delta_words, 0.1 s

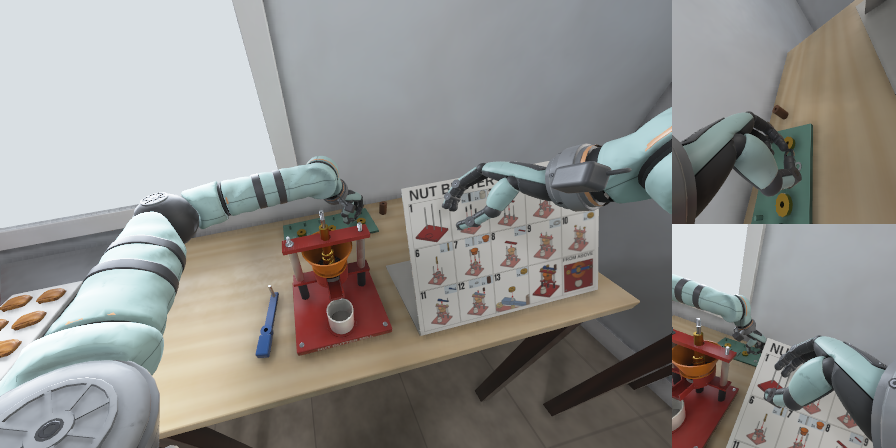R 164 214 270, -49 86 13, -4 -18 98, 26, tips 13 20 105, 20 59 105, 6 59 105. L 15 398 507, 0 100 1, -62 1 -79, 5, tips 15 -26 90, 16 -49 92, 5 -37 54. Base. Head 28 29. Camera 1323, -6 63 78, 100 9 0

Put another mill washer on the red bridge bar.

R right 0 close 1t500500500m500499500 L right 5 up 34 near 37 tipaway 0 close 5t500496498i501504498m500500500 B500500500 E500500
